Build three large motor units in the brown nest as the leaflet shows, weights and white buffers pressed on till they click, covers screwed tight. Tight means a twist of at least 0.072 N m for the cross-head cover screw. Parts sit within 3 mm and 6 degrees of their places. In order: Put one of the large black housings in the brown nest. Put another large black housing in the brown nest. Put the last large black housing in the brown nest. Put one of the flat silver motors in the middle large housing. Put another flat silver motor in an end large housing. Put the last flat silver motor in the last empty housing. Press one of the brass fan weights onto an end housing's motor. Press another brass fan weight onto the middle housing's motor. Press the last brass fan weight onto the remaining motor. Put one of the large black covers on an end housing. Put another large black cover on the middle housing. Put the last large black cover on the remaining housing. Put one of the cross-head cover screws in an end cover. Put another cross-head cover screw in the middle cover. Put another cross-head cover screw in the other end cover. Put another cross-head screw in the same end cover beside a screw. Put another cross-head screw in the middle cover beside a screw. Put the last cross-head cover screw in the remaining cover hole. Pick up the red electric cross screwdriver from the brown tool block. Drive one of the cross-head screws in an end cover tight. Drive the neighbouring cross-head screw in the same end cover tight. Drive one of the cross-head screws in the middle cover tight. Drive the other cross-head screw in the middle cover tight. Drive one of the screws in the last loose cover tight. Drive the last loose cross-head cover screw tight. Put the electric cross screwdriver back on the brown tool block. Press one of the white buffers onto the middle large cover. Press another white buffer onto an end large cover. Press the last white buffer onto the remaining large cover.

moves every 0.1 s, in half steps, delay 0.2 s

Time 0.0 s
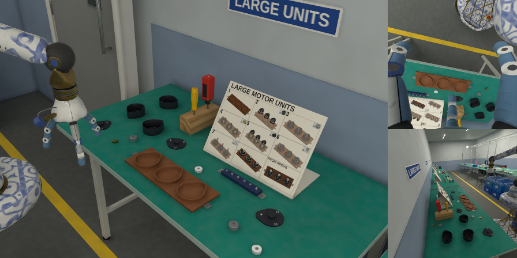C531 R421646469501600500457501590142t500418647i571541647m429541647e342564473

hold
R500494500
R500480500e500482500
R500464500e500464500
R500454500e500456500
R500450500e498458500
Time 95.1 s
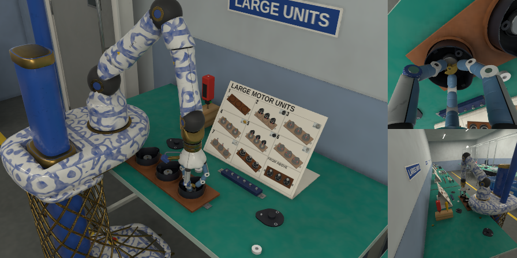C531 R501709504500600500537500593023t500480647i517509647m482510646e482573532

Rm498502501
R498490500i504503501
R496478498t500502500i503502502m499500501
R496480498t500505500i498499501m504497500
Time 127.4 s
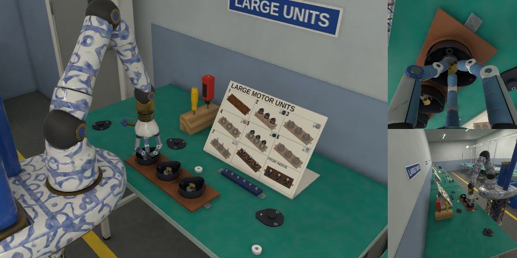C531 R460709551500600500572500569017t500484646i515509646m486508647e437573524

hold
hold
hold
hold
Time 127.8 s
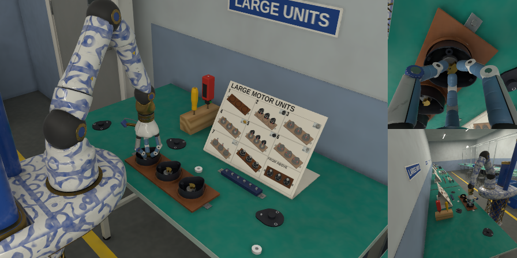C531 R460709551500600500572500569017t500483646i515509646m486508647e438573524

hold
Ri497498499m504497498
Rt500502500i499499500m502498499
Rt500499500i500500499m499500500
Ri501500500m499501500
Rt500498500i502501500m499501500
Rt500498500i503501500m498501500
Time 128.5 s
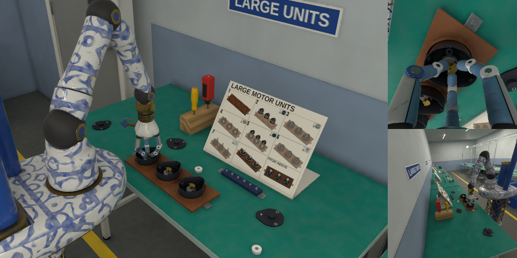C531 R460709551500600500572500569018t500483647i515509646m485508647e438573524

Rt500497500i504502500m497502500
Rt500497500i505503501m496503500
Ri506503501m495503500
Ri506504501
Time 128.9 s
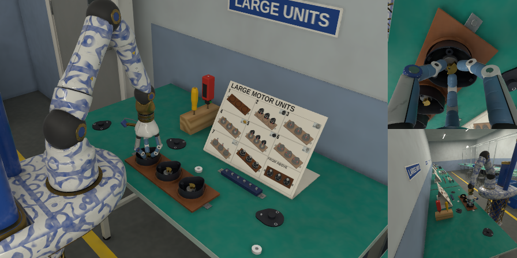C531 R460709551500600500572500569021t500480647i516509645m484509647e438573525

hold
R500494500i506504501m496502501
R498482498t500502500i507504503
R496480496t500506500i500500502m502499501
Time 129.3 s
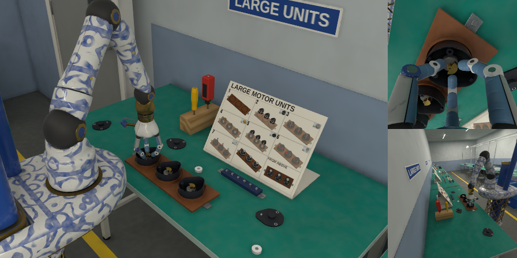C531 R460709551500600500572500569026t500478647i518510645m482511646e438573524

hold
Rt500506500i495497500m504497500
Rt500506500i495497500m505497500
Rt500506500i495497500m505497500
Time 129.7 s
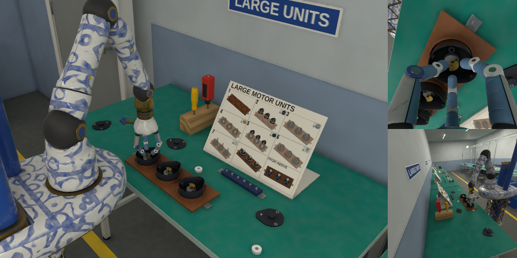C531 R460706551500600500572500569025t500483647i520512647m482511647e436571522

Rt500506500i495497500m505497500
Rt500506500i495497500m505497500
Rt500506500i495497500m505497500
Ri495497499m505497499
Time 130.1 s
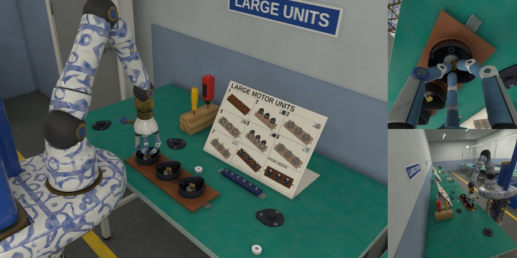C531 R460706551500600500572500569011t500491647i515508647m487507647e436571523

Ri494497499m506497499
R500502500t500501499i495497499m505497499
R500508500i495497500m505497499
R500512500i495497500m505497499
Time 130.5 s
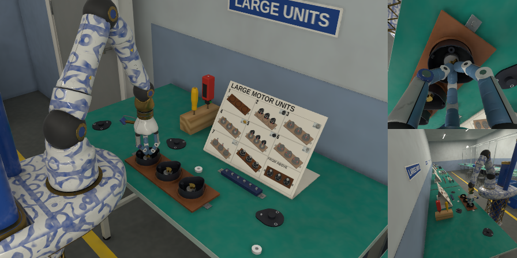C531 R460706551500600500572500569002t500495647i510506647m491505647e436571523

R500512500t500504498i497498498m504498498
R500516500t500507497i494497496m507496496
R500518500
hold
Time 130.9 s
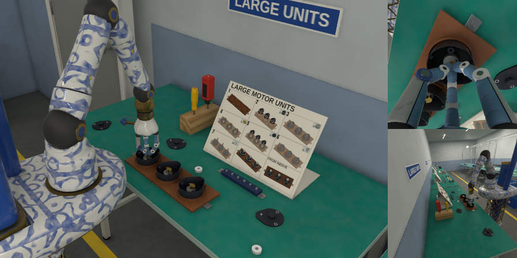C531 R460707551500600500572500569000t500493647i508504648m492504648e437571523

R500516500
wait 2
R500498500
R500476502t500505498i495497497
R494442508t500499499i500499498m501499498
R483418517t500488500i508504500m492504500
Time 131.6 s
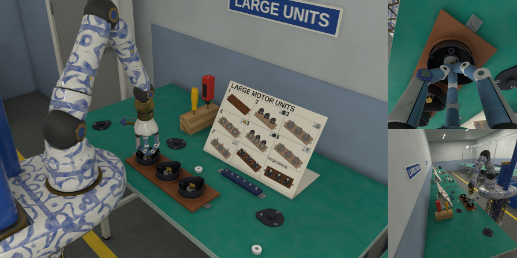C531 R460707551500600500572500569000t500495647i507505647m493505647e437571523

R460434544500498500500t500483499i514508500m486508499
R438464573t500483500m487508500
R426492587m491505500
R424510588i504502500
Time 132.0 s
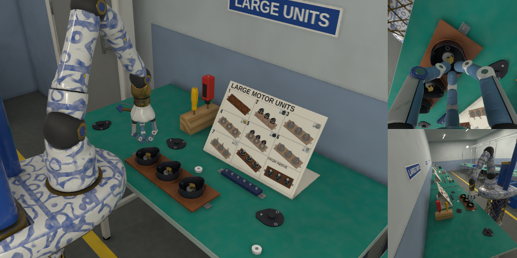C531 R457695554500600500572500569008t500488647i511506646m490506646e429564517

R424520588
R424524588
R424526586
R426526587
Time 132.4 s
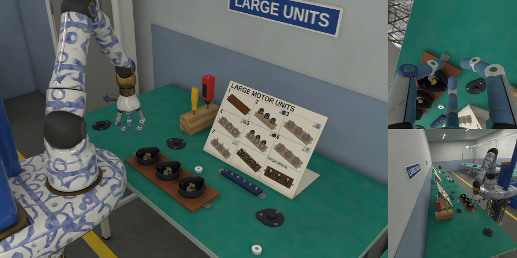C531 R440694575500600499572500570034t500475647i522512646m478512646e420570526

R426526587
R424526588
R426526587
R426526587
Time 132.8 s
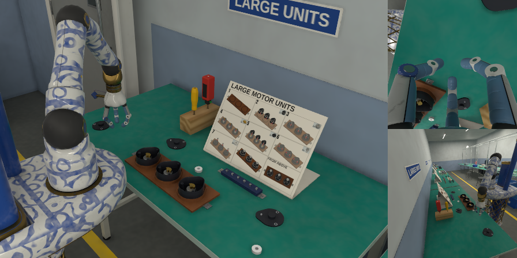C531 R425699591500600499572501570034t500475647i522513646m478512646e411581536

R430524583
R436522575
R453522554502498500500
R472520535
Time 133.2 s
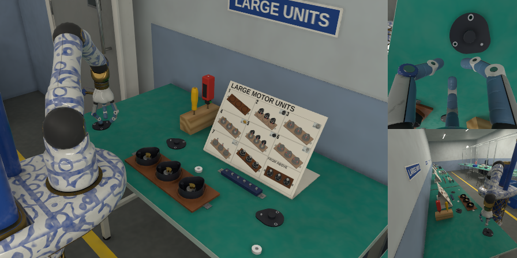C531 R408705612500600499572501570034t500475647i522513646m478512646e404597545

R489510517
hold
hold
R500500500
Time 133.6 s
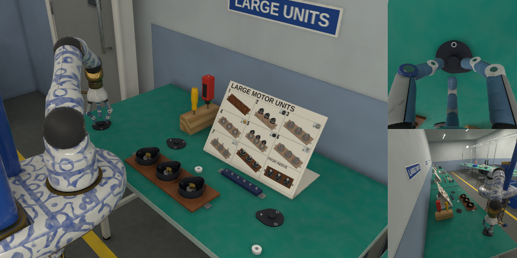C531 R400709621500600499571500570034t500475647i522513646m478512646e401608549

hold
R500504500
R500508502
R498510502
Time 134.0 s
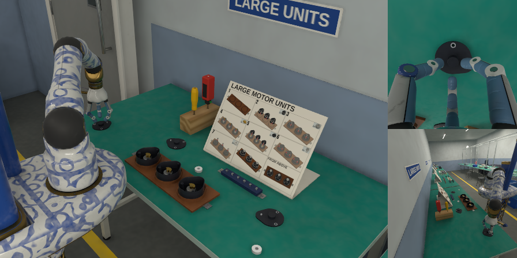C531 R400709621500600500571500570034t500475647i522513646m478512646e401608549

R498510502
R498512502
R500512500
R500512500
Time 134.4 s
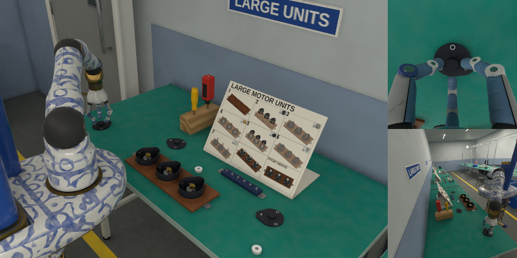C531 R400711621500600500571500570034t500475647i522513646m478512646e401610550

R500510500
R502510500
R502510500
R500512500
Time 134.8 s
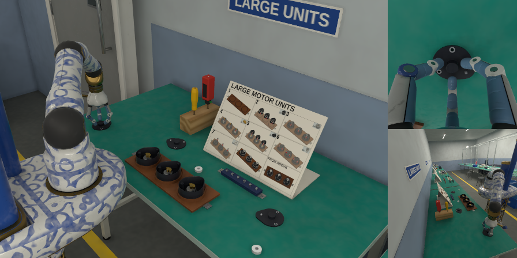C531 R400714622500600500571500570034t500475647i522513646m478512646e401612550

R500512500
R500510498
R500500500
hold
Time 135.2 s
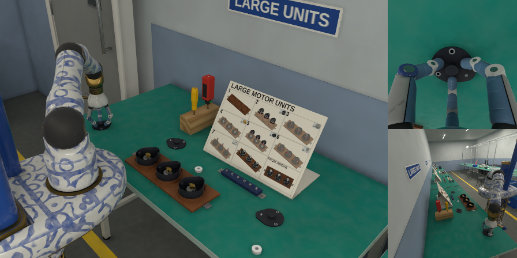C531 R400716622500600500571500570034t500475647i522512646m478512646e401613551

Ri500500501
hold
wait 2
R500500498
Rt500503500i498499500m502499500
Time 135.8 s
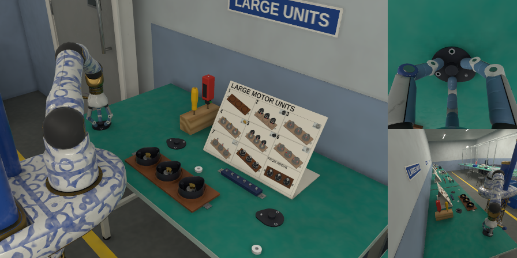C531 R400716622500600500571500570034t500475647i521512647m478513646e401613551

Rt500505500i495497500m504498500
Rt500505500
Rt500505500i495497500m504498500
Rt500505500i495497500m504498500
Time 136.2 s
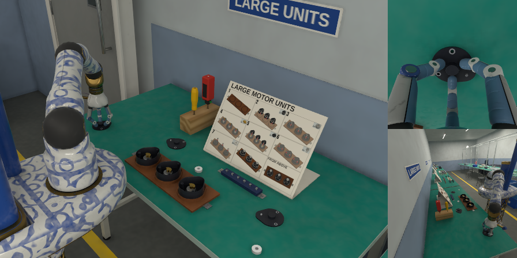C531 R400715621500600500571500570028t500478647i519511647m480511646e401613551

Rt500505500i495497500m504498500
Rt500501500i495497500m504498500
Rt500503498i496498498m504498498
Rt500508496i491495495m509495495
Rt500512494i487492491m513492492
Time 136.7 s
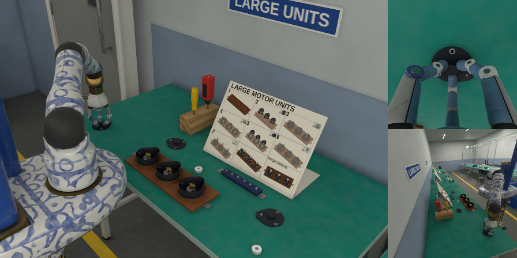C531 R400715622500600500571500570020t500482647i514508648m483510647e401613551

Rm513492493
Ri487493493
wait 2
R506482494
R515468485
